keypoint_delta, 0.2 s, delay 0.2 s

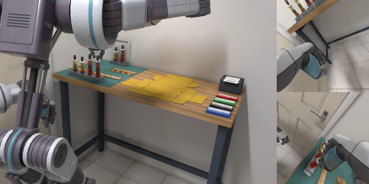R -222 327 1393, 1 100 1, -93 1 38, 10, tips 21 36 153, 23 79 155, 9 54 93. L -442 644 1131, 0 100 0, -19 0 -98, 20, tips 22 -38 153, 30 -78 154, 6 -78 154. Base. Camera 1333, 2 36 93, 100 -6 0

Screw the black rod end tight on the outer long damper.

R500500501496500514501500482t500500500i500500501m500500500 L500500500500500496501500504t500500500i500499500m500500500 B500500500
